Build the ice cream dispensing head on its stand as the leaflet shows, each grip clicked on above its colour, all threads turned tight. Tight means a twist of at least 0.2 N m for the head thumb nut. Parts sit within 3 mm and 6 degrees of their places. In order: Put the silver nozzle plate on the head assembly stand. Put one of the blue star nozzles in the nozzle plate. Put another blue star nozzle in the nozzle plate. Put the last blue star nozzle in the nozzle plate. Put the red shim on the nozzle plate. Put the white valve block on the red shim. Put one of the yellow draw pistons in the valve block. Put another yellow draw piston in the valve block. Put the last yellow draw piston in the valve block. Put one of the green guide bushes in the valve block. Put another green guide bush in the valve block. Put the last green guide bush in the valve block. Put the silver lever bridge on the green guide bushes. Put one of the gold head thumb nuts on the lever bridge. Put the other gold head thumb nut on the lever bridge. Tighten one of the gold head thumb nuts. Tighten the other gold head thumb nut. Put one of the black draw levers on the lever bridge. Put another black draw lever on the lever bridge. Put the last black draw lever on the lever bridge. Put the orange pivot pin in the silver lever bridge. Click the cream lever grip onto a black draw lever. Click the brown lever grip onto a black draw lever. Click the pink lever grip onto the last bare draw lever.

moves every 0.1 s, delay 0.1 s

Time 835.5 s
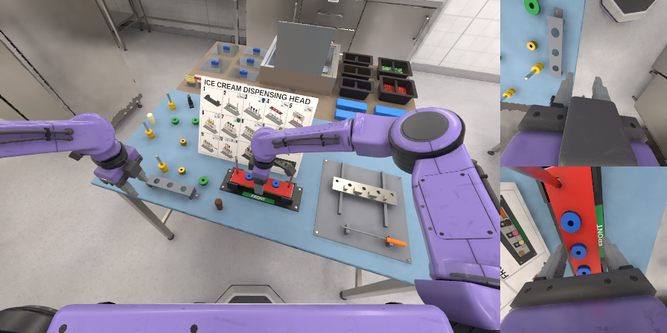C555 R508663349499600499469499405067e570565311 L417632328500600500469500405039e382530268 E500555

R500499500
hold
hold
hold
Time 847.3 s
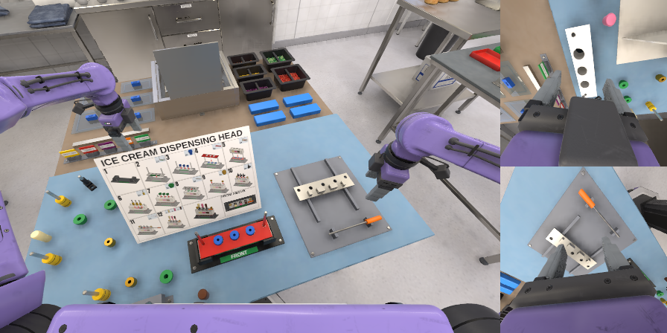C555 R584631327500600500469500405067e628562257 L397634376500600500498500400082e398547299 E500555

L486529496500479500500
L489535497501482500500
L493537498500488500500
L496533499500493500500
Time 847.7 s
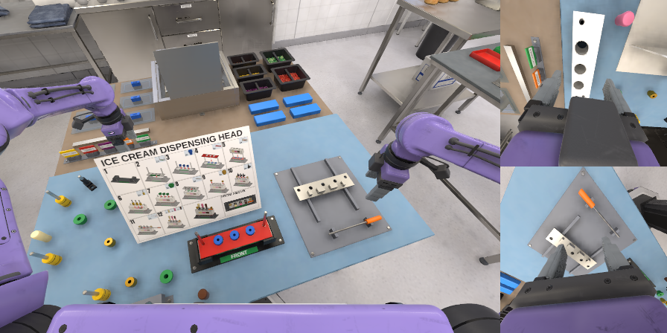C555 R584631327500600500469501405067e628562257 L392644375500600500523500403082e398552300 E500555

L498522499
hold
hold
hold
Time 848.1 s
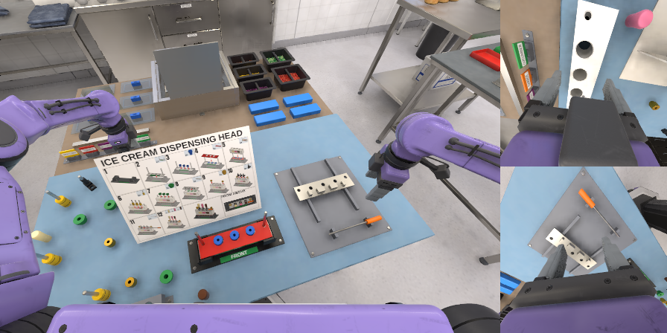C555 R584631327500600500469500405067e628562257 L391652375500600500529499404082e398557301 E500555

hold
hold
L500509500
L501519500501500501500
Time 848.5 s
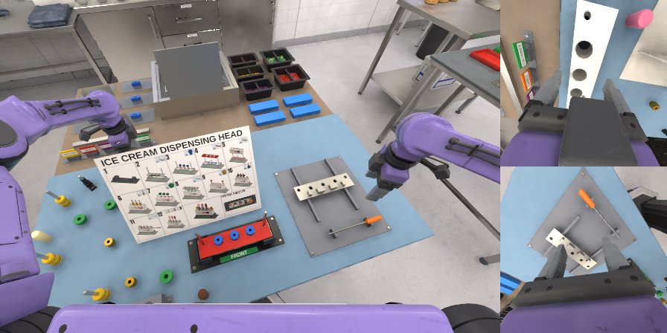C555 R584631327500600500469500405067e628562257 L391652375500600500529500404082e398557302 E500555

L501528500
L501530501
L500526501500500500500
L500519500
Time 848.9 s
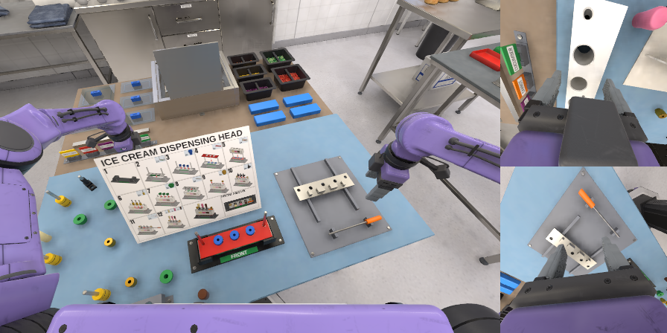C555 R584631327500600500469500405067e628562257 L391661375499600500529500404082e399561303 E500555

L500510500
L500504500
hold
hold
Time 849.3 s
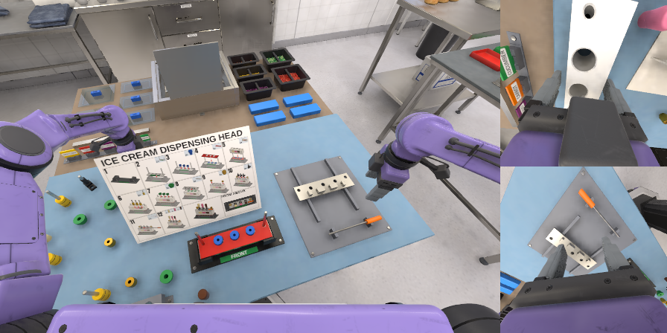C555 R584631327500600500469500405067e628562257 L391665375500600500529500404082e400565304 E500555

L500500500
L500500500500500500460
L500500500500500500460
L500500500500500500460
L500500500500500500490
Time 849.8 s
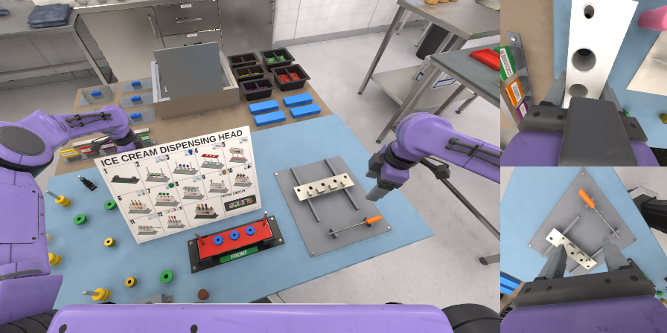C555 R584631327500600500469500405067e628562257 L391665375500600500529500404060e400565304 E500555

L500500500500500500490
L500500500500500500490
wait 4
L500486500
L500471500
L501450500
L503434498
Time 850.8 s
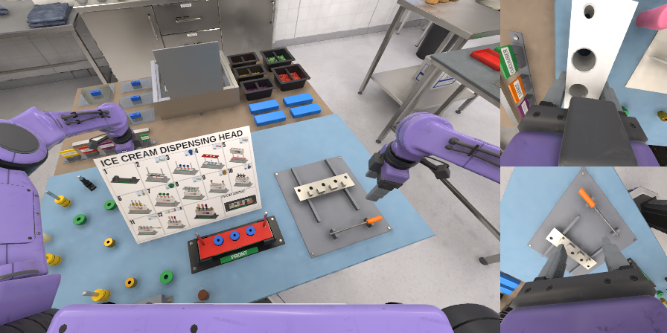C555 R584631327500600500469500405067e629562256 L391661374500600500529500404060e400563303 E500555

L506422495
L508419494
L510420492e495455477
L513423490e495460477
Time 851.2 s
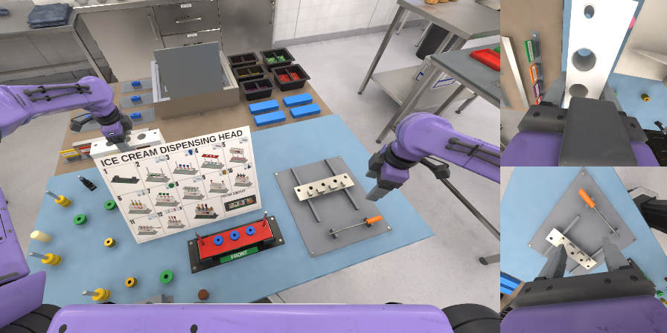C555 R584631327500600500469500405067e628562257 L393638373500600500529500404060e398548298 E500555

L517425487e498461475
L522427484e501461474
L528431479e504461472
L533435474e506461470
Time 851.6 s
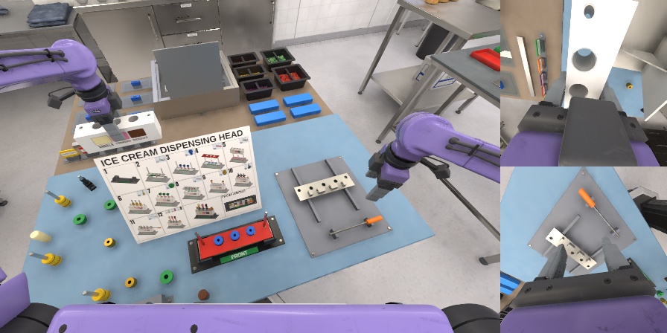C555 R584631327500600500469500405067e629562256 L398615369500600500529500404060e397535290 E500555

L540443469
L545450465
L551461461
L554470458
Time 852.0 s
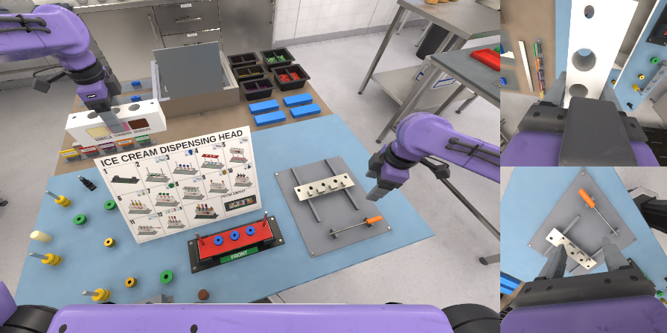C555 R584631327500600500469500405067e628562257 L411598359500600500529500404060e399522280 E500555

L557481456
L558489455
L558498455
L558504455e514484481
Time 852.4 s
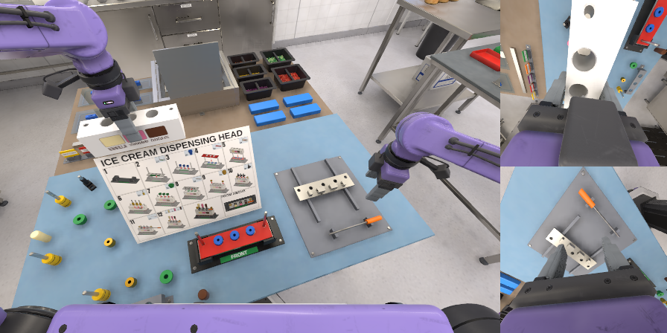C555 R584631327500600500469500405067e628562257 L429593345499600500529500404060e404513270 E500555

L558508455
L558509455
L558510455e516491492
L558511455e508497499
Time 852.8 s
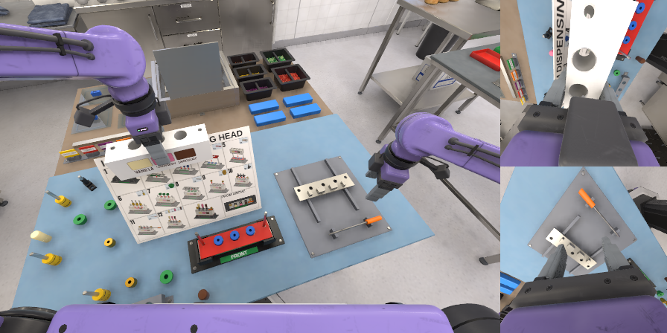C555 R584631327500600500469500405067e628562257 L448597330499600500529500404060e409508264 E500555

L558511455e500503508
L557512455e499507515
L556513456e501509522
L553515458e511507523
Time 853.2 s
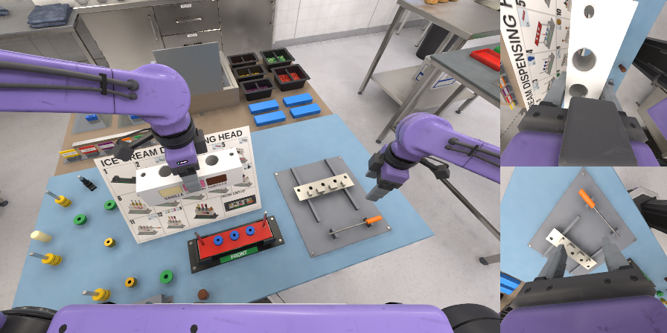C555 R584631327500600500469500405067e628562257 L467602316499600500529501404060e411508265 E500555

L548520463
L540527469
L529533477
L519536484
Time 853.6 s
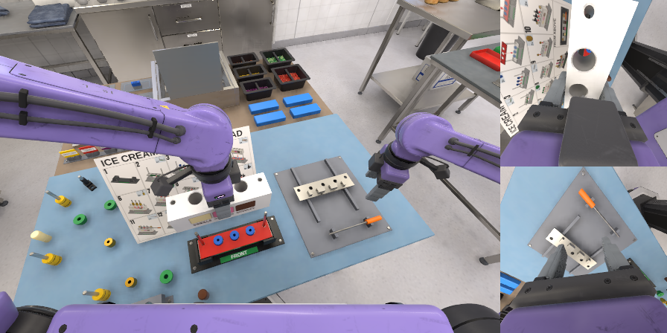C555 R584631327500600500469500405067e628562257 L482610304499600500529501404060e418509272 E500555

L511534491
L505529495
L502518498
hold
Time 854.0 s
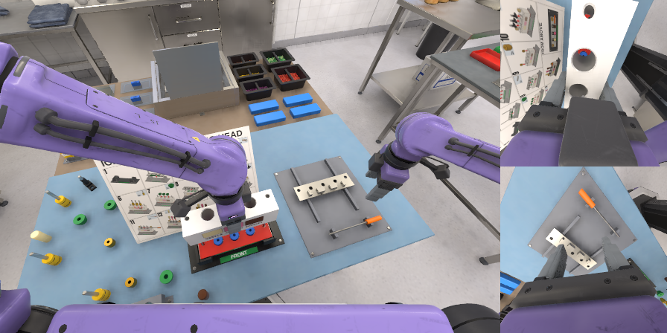C555 R584631327500600500469500405067e628562257 L486622301499600500529500404060e428510277 E500555

hold
L500497499
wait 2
L500499498
L501502496499501500500
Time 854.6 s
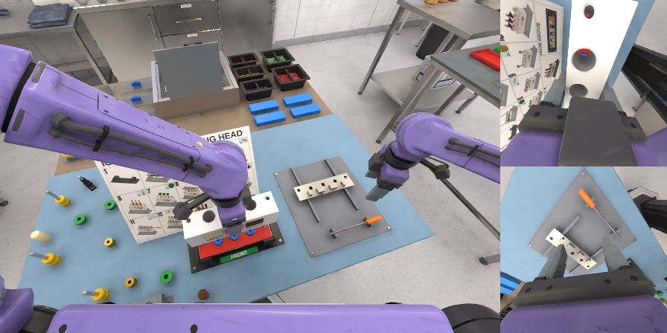C555 R584631327500600500469500405067e628562257 L486624301499600500529500404060e430510279 E500555

L501504495
L501505496
L500505498
L500506499
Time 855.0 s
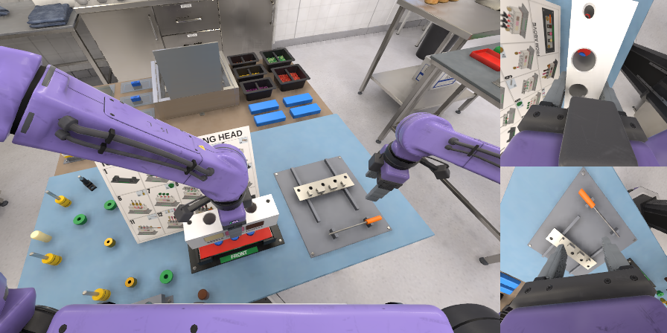C555 R584631327500600500469500405067e628562257 L486625300500600499528500404060e431511280 E500555

hold
L500501498
L500498499500500500500
hold
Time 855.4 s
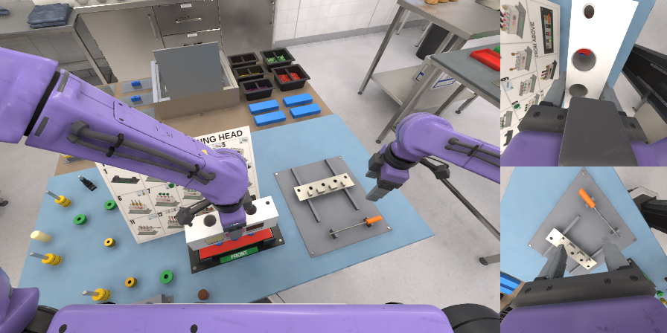C555 R584631327500600500469500405067e628562257 L486628300500600500528500404060e433511280 E500555

hold
hold
hold
L500507499
L500518499e512509511
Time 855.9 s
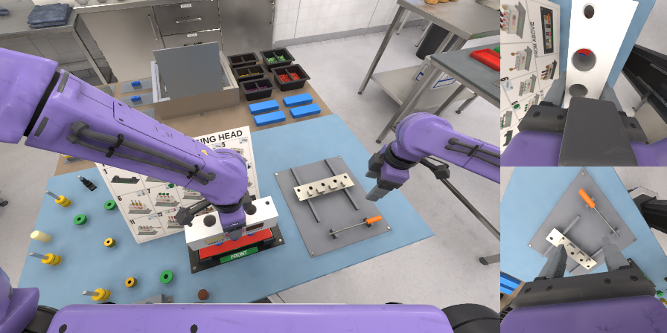C555 R584631327500600500469500405067e628562257 L486628300500600500528500404060e432511280 E500555

L500530499
L500535499
L500536499
L500535499
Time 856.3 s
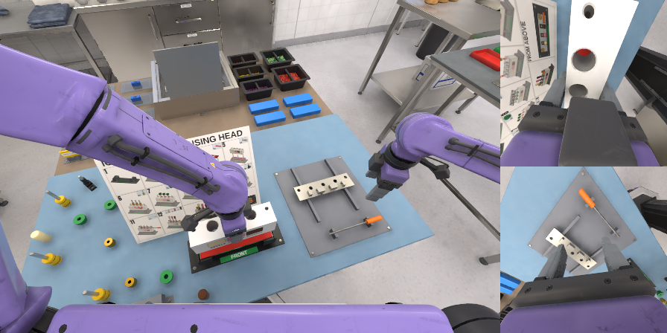C555 R584631327500600500469500405067e628562257 L486638300500600500528500404060e438514285 E500555

L500530499
L500524499
L500516499
L500511499
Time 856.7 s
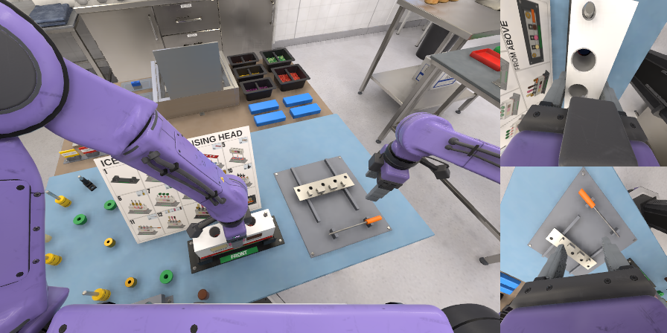C555 R584631327500600500469500405067e628562257 L486649300500600499528500404060e448519289 E500555

L499505499
hold
hold
hold
L500501499500500500512
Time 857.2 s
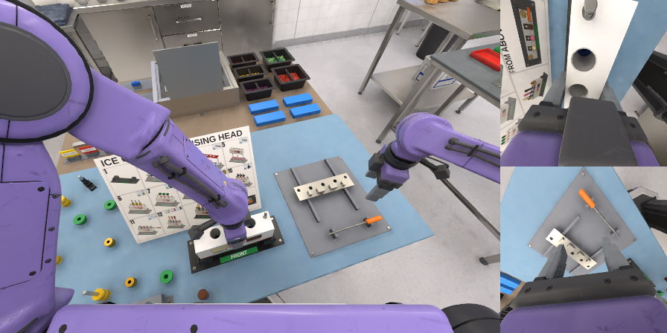C555 R584631327500600500469500405067e628562257 L486652300499600500528500404060e451521290 E500555

hold
hold
hold
hold
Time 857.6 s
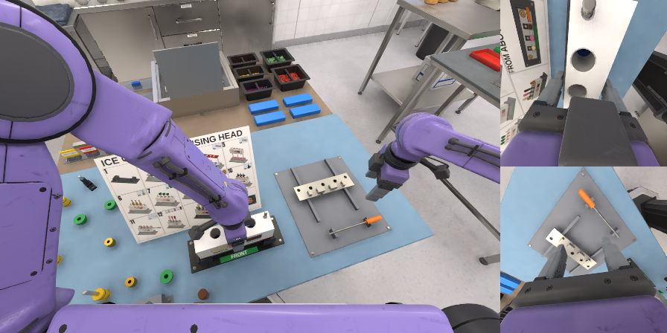C555 R584631327500600500469500405067e628562257 L486652300499600500528500404072e451521290 E500555

hold
L500487500
L499473500
L496455502
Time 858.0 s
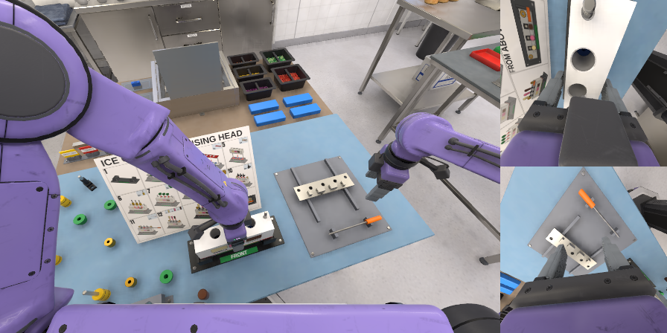C555 R584631327500600500469500405067e628562257 L486650300499600500528500404072e451521290 E500555

L490447504500500500460e447478481
L475451511e439483482
L459464519e436491484
L445480525e439499488
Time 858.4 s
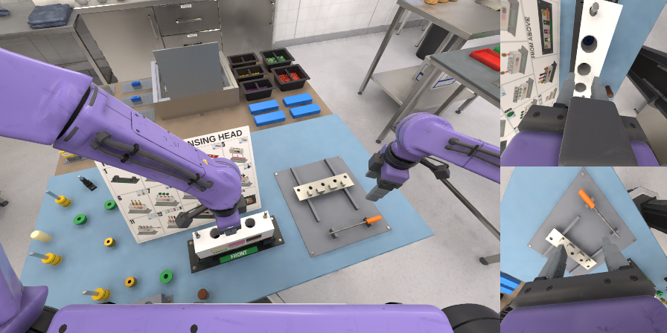C555 R584631327500600500469500405067e628562257 L481634302500600500528500404032e435514285 E500555

L439492528e443505489
L436499526e447508489
L434501523e449510486
L432502518e450510481
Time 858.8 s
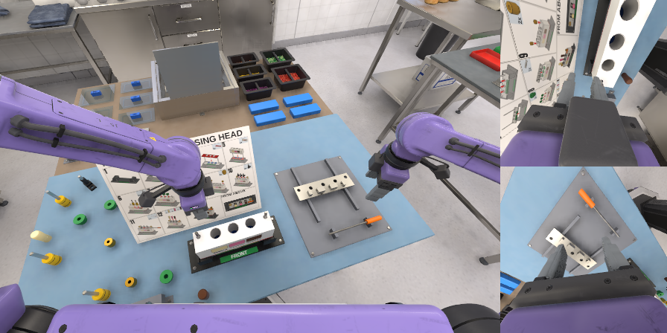C555 R584631327500600500469500405067e628562257 L462631311500600499528499404032e415514281 E500555

L430501514e451511475
L429502507e453512470
L429501501e455512464
L430502493
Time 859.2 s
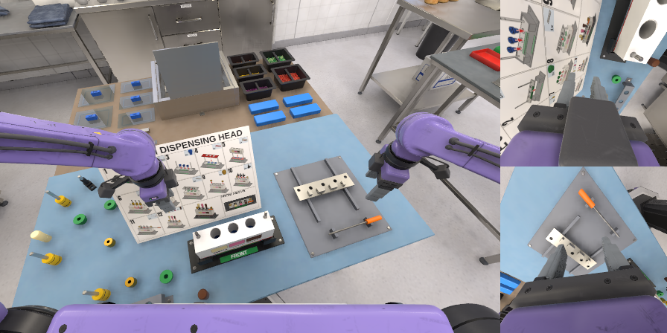C555 R584631327500600500469500405067e628562257 L439631316501600500528499404032e398518273 E500555

L434502485e471505456
L448502482499500500500e514477472
L461501484500500501500e547461489
L470500488e559458501
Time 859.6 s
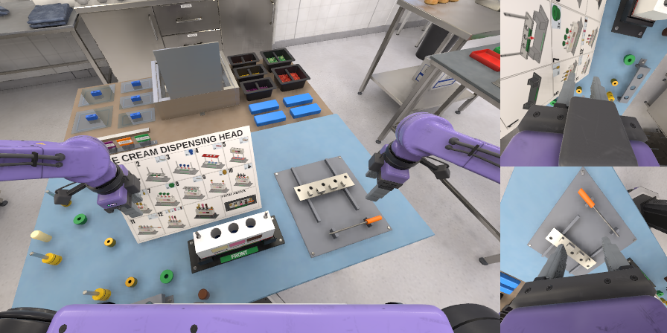C555 R584631327500600500469501405067e629562257 L420632312502600499528498404032e389520260 E500555

L475499491e550471502
L475499490e537481502
L466500487e530486500
L452500483e520491499
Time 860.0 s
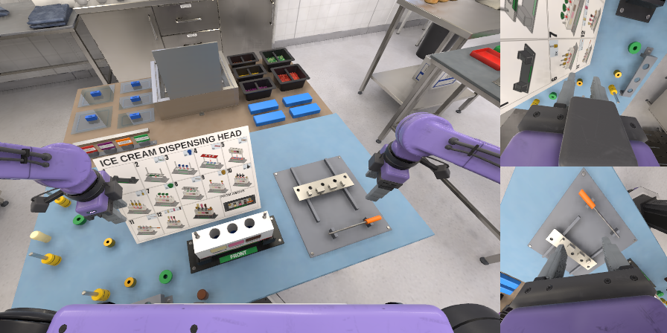C555 R583631327500600500469500405067e627562257 L410632308500600500528500404032e404509260 E500555

L440500484e507497499
L434500489e490503497
L432501498e481509502
L431502506e479513510
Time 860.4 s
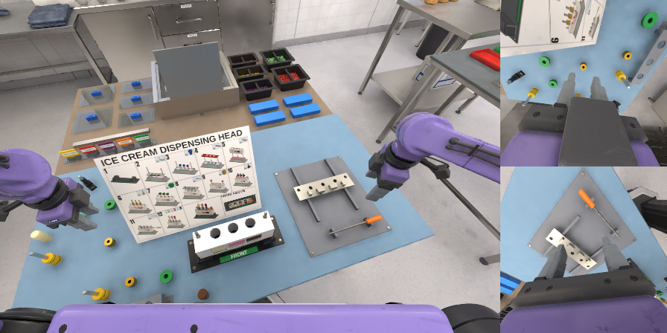C555 R584631327500600500469500405067e628562257 L391632304500600500529500404032e408507259 E500555

L432502516e479516517
L435501524e475520519
L439501531e471524519
L441501536e470528519
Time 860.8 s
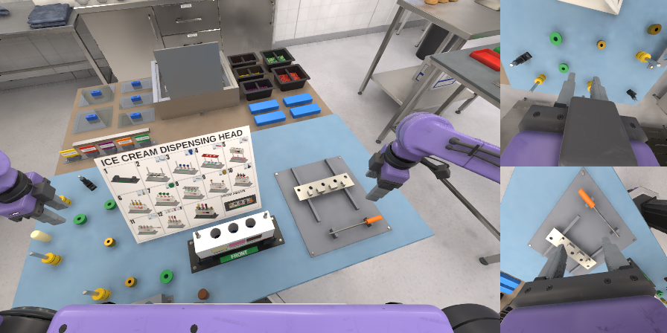C555 R584631327500600501469501405067e628562257 L370632309501600500528500404032e401512263 E500555

R500500500 L442501539
L443501541
L445503541
L446506540
